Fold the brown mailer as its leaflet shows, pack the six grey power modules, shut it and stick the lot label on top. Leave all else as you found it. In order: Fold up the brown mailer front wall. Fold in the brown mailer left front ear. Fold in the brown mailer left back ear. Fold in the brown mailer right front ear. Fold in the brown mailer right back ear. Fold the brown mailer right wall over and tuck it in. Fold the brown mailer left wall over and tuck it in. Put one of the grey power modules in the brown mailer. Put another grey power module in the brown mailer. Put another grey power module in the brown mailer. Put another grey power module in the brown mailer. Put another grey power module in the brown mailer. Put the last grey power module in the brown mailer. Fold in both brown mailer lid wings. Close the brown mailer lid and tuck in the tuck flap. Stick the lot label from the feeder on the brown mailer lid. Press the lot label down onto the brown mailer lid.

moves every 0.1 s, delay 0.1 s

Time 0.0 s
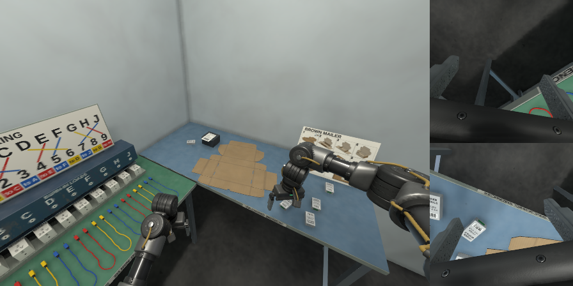C534 R575662359500600500401500490110e613580316 L455682338500600500401500490110e442644264 E494534

hold
L500499501
L500496506503502501500
L500491513506505503500
L501485522511509505500
L503478531515513507500
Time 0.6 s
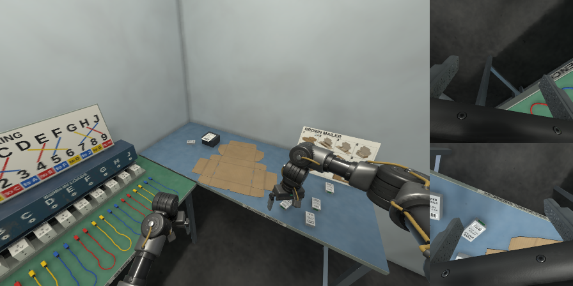C534 R575662359500600500401500490110e613580316 L455679342497600505400498494110e440643266 E494534

L506471538518517509500
L510464542521521510500
L516459543524526511500
L524455541525530513500
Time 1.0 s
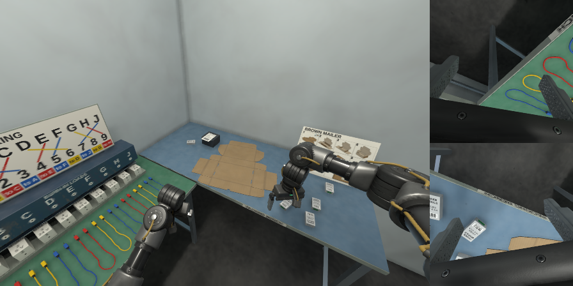C534 R575662359500600500401500490110e613580316 L458667357490594533403484517110e432639273 E494534

L532454535526534514500
L538457526525537515500
L543465514522541516500e466476525
L545476500519543518500e464472525
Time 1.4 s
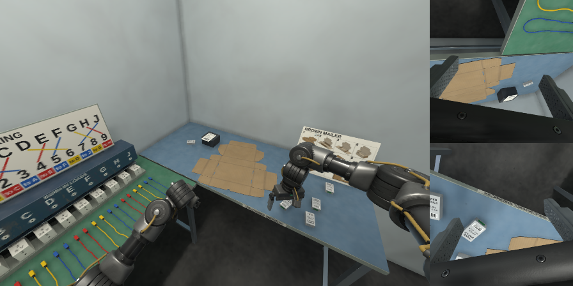C534 R575662359500600500401500490110e613580316 L472650370496575566426454548110e420631283 E494534

L541491485514546519500e461469523
L533508471509547520500e460468519
L518524458503547522500e459465517
L500537447497544523500e459462515
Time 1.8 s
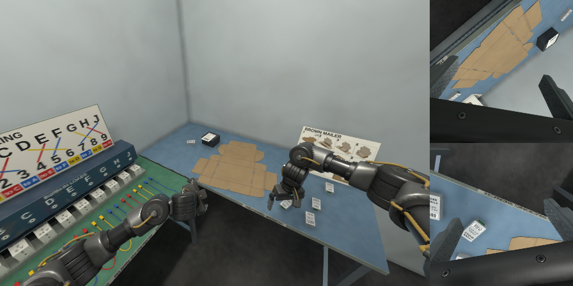C534 R575662359500600500401500490110e613580316 L487648363522564573480429568110e404618292 E494534

L479542440492541523500e458456514
L459539439487536522500e458449513
L442528443484530521500e460443511
L434512452484522519500e464440509
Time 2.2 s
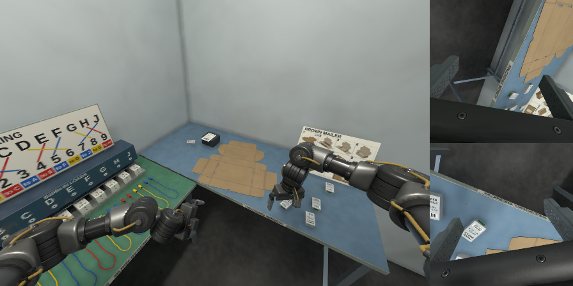C534 R575662359500600500401500490110e613580316 L480661343534578553534437570110e391604296 E494534

L434498461485514517500e470442507
L437489467486508515500e476444505
L441484472488503513500e479447501
L445482475489501512500e481451498
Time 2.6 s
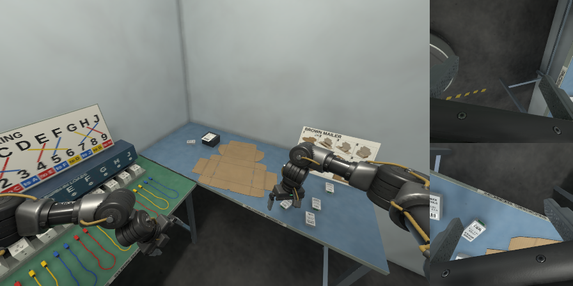C534 R575662359500600500401500490110e614580316 L451662325521594528563465570110e376576298 E494534

L450481477490499511500e485458496
L454481478491498510500e487463494
L460483480492497509500e490469494
L467485483493497507500e492473494
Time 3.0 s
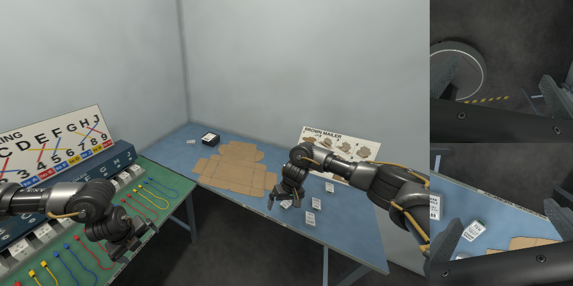C534 R575662359500600500401500490110e613580316 L431655316508598516565483574110e370562295 E494534

L473488485494497506500e494478495
L480490489496497505500e496484496
L487494492497498503500e498492498
L494497496e499496499
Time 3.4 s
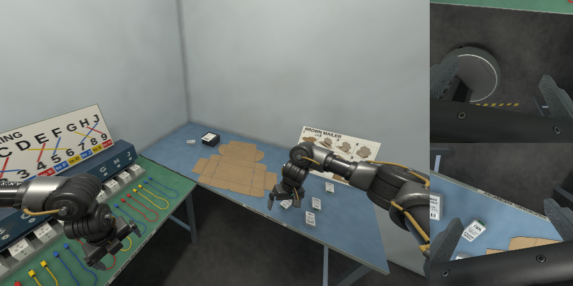C534 R575662359500600500401500490110e613580316 L421650310499600510563493577110e368555293 E494534

hold
L500499500
hold
hold
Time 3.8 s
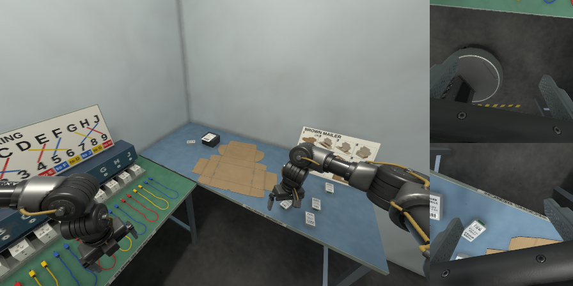C534 R575663359500600500401500490110e613580316 L420650309499600508563494578110e368555293 E494534

R500498491500481500460e506488500 L500500500500500500460
R500496482501463499500e512474499
R501495477501453499500e513466499
R501495476500452500500e512472497
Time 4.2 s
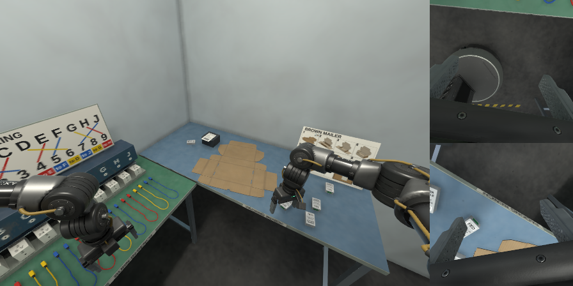C534 R575662355501600501409501459086e617572316 L420650309499600508563494578100e367555292 E494534

R502495476500452500500e513482494
R501496476500452500500
R501496475500451499500
R501495474500452499500
